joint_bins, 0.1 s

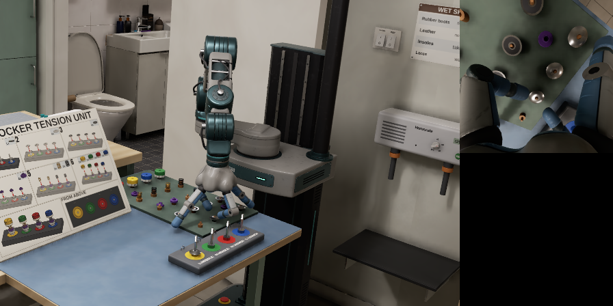R joints 74 -113 43 86 -3 53 -33, 446 127 15, -4 1 -100, 29 96 0, 38, tips 0 -28 127, 124 0 138, 0 28 127, -124 0 138. Torso joints 586. Base. Camera 1753 1059 722, -78 -54 -31, -59 80 9

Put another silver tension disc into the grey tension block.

128 128 129 129 128 127 128 60 128 128 128 128 128 128 128 128 128 128 128 128 128 128 128 128
